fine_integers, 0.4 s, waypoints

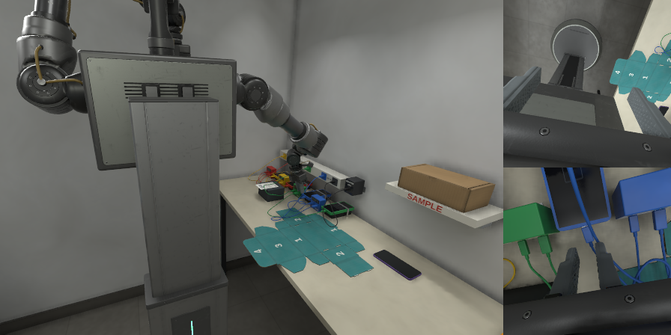R 360 -714 84, 0 -32 -95, -100 -1 0, 22. L 260 -59 639, 0 0 -100, 0 -100 0, 110. Base. Camera -716 80 653, 86 -39 -32, -41 -91 3
36018,-71354,8447,20595,-20380,3329,2173,26041,-5857,63922,-31403,-4,18,11000,0,0,0

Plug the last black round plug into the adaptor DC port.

35939,-73196,5596,20688,-20368,3261,2573,26022,-5796,63929,-31407,-1,16,11000,-4,0,-8
